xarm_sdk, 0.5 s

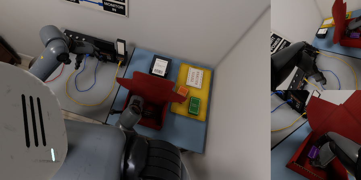R 355 -140 91, 3 -1 -100, 99 -17 3, 45, tips 16 12 124, 26 74 125, 6 73 124, -14 43 56. L 482 107 273, -6 7 -100, -68 73 9, 96, tips 17 13 122, 29 -106 123, 6 -107 125, -18 -107 121. Base. Camera 54 -155 950, 42 2 -91, 14 -99 4
right.set_servo_cartesian([355.4, -139.9, 91.0, 178.2, 0.5, 80.4])
right.set_gripper_position(395)
right.move_thumb(16.4, 12.0, 123.5)
right.move_index(26.0, 73.6, 124.9)
right.move_middle(5.6, 72.5, 124.4)
right.move_ring(-13.6, 43.0, 56.3)
left.set_servo_cartesian([482.0, 107.2, 273.1, 175.0, 0.2, -137.1])
left.set_gripper_position(850)
left.move_thumb(16.9, 12.7, 121.9)
left.move_index(29.1, -106.0, 123.5)
left.move_middle(5.6, -107.0, 124.6)
left.move_ring(-18.0, -107.0, 121.0)
base.move(0.0, 0.0, 0.0)

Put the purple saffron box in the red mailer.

right.set_servo_cartesian([364.1, -134.6, 30.4, 178.7, -0.1, 81.0])
right.set_gripper_position(266)
right.move_thumb(17.4, 30.3, 121.5)
right.move_index(25.0, 66.1, 123.7)
right.move_middle(5.6, 64.0, 122.2)
right.move_ring(-13.4, 43.1, 56.3)
left.set_servo_cartesian([481.3, 107.0, 273.1, 175.0, 0.2, -137.1])
left.move_thumb(16.8, 12.6, 122.0)
left.move_middle(5.6, -106.9, 124.6)
base.move(0.1, 0.0, 0.0)
